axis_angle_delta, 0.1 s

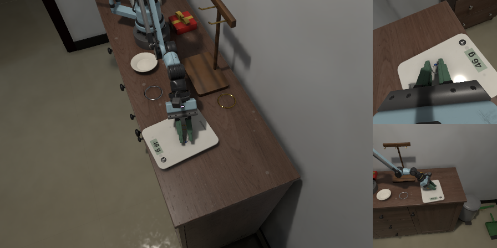R 428 353 36, 58 38 -72, 55 -84 0, 20. Camera 855 573 853, -49 -25 -84, -41 91 -3

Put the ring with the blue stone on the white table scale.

position: 0.0 0.0 0.0; rotation: -0.26 0.96 -0.10 0.1; gripper: 3.6
